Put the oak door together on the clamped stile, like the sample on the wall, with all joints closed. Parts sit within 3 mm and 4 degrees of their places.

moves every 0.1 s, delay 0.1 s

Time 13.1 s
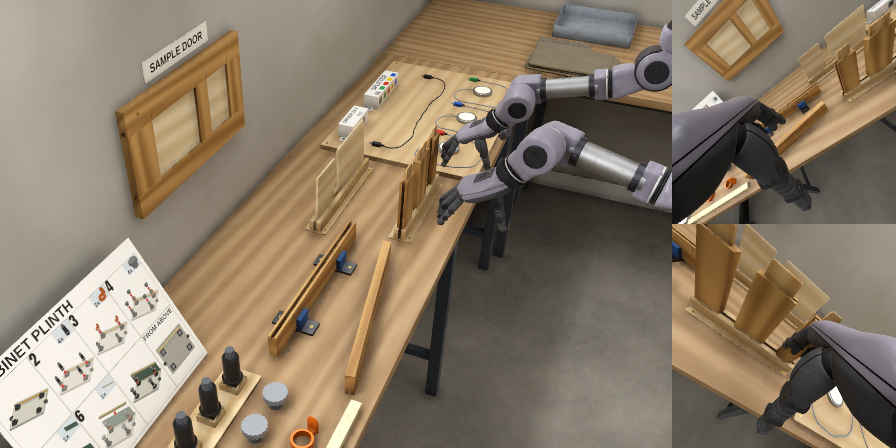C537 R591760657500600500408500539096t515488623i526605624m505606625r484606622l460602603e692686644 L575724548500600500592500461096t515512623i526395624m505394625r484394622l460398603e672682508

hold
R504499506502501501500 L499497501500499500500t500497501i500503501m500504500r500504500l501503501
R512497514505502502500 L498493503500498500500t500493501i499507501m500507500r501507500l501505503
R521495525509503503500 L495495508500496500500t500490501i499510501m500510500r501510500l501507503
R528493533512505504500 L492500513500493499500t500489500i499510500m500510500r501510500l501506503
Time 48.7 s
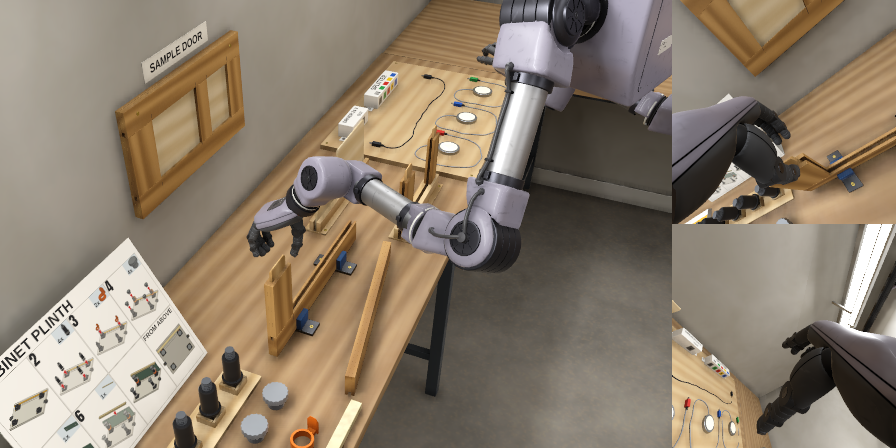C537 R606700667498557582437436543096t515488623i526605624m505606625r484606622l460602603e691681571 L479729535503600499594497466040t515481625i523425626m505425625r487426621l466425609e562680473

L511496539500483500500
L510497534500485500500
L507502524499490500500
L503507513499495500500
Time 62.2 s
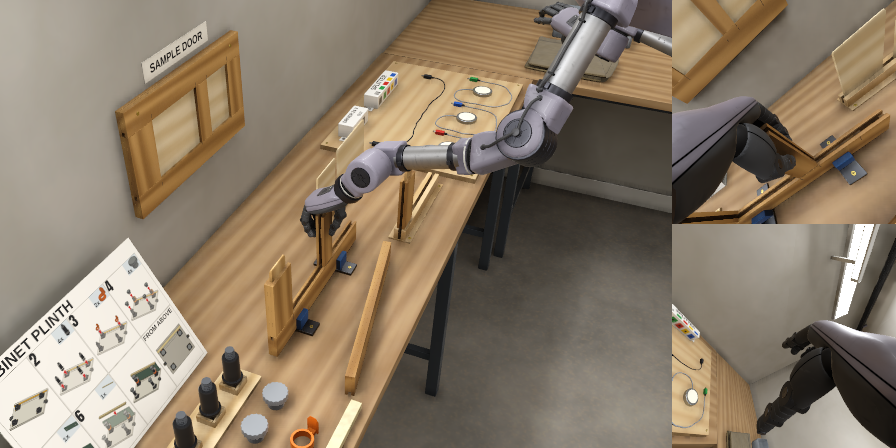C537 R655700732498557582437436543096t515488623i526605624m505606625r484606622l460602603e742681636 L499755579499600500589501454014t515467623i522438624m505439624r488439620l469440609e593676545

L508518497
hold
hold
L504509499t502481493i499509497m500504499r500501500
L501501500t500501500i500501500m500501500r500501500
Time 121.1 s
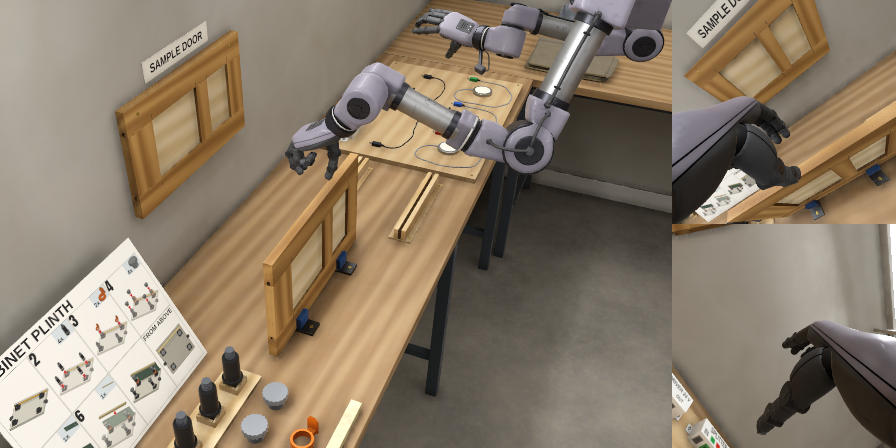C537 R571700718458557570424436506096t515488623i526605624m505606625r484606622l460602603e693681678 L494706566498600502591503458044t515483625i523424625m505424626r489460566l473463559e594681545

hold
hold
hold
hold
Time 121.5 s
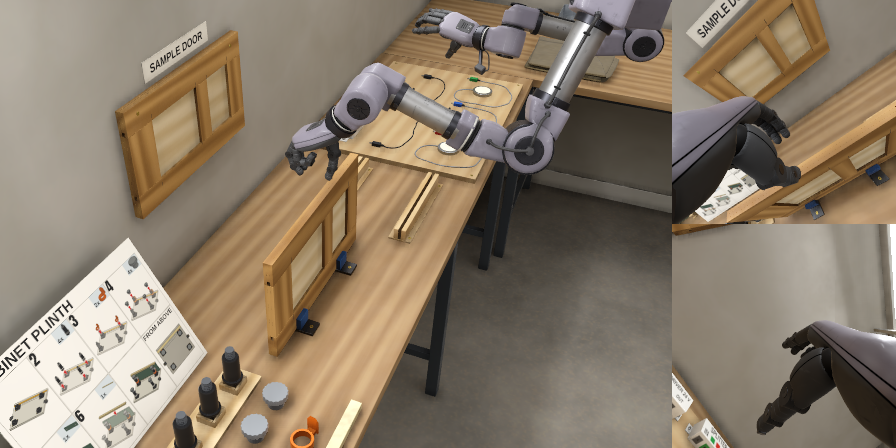C537 R571700718458557570424436506096t515488623i526605624m505606625r484606622l460602603e693681678 L494706566498600502591503458044t515483625i523424625m505424626r489460566l473463559e594681546

hold
hold
hold
hold
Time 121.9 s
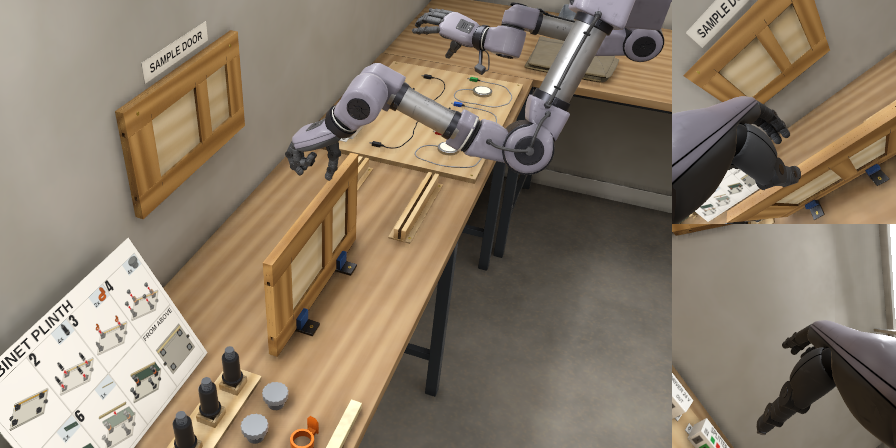C537 R571700718458557570424436506096t515488623i526605624m505606625r484606622l460602603e693681678 L494706566498600502591503458044t515483625i523424625m505424626r489460566l473463559e594681546

done
